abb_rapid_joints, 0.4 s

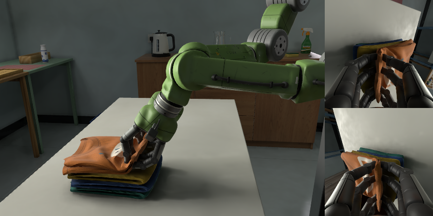R joints -42 -11 32 73 134 83 25, 491 47 93, 53 0 -85, -85 8 -53, 3, tips 19 -10 145, 18 9 144, -18 10 144, -18 -9 145. L joints -3 -21 24 93 163 77 -26, 502 158 94, 52 -10 -85, 85 -8 53, 3, tips 17 10 146, 18 -8 144, -18 -9 145, -18 8 145. Torso joints 805. Base. Camera 378 750 413, 9 -95 -31, -100 -8 -3
T_ROB_R: MoveAbsJ [-41.6,-10.7,31.8,72.7,133.9,83.4,25.4], vmax, fine, tool0;
T_ROB_R: g_MoveTo 2.6;
T_ROB_R: Set_thumb [19.4,-9.8,145.2];
T_ROB_R: Set_index [18.4,8.8,144.1];
T_ROB_R: Set_middle [-18.4,9.9,144.4];
T_ROB_R: Set_ring [-18.4,-8.9,144.9];
T_ROB_L: MoveAbsJ [-3.2,-21.3,24.4,93.5,162.6,76.6,-25.5], vmax, fine, tool0;
T_ROB_L: g_MoveTo 2.5;
T_ROB_L: Set_thumb [17.1,10.4,145.5];
T_ROB_L: Set_index [18.4,-8.2,144.1];
T_ROB_L: Set_middle [-18.4,-9.5,144.5];
T_ROB_L: Set_ring [-18.4,8.3,144.6];
Set_torso [805.2];
Set_base [0.0,0.0,0.0];

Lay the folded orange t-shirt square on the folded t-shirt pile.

T_ROB_R: MoveAbsJ [-41.8,-11.1,31.9,73.1,133.8,83.6,25.5], vmax, fine, tool0;
T_ROB_R: g_MoveTo 0.0;
T_ROB_R: Set_thumb [18.7,13.9,130.9];
T_ROB_R: Set_index [18.4,-23.7,123.5];
T_ROB_R: Set_middle [-18.4,-23.3,123.4];
T_ROB_R: Set_ring [-18.4,24.4,122.6];
T_ROB_L: MoveAbsJ [-3.2,-22.0,24.3,93.9,162.8,76.2,-25.2], vmax, fine, tool0;
T_ROB_L: g_MoveTo 0.0;
T_ROB_L: Set_thumb [18.3,-14.5,130.9];
T_ROB_L: Set_index [18.4,24.2,122.6];
T_ROB_L: Set_middle [-18.4,23.3,123.5];
T_ROB_L: Set_ring [-18.4,-24.8,122.6];
Set_base [-0.2,0.1,0.0];
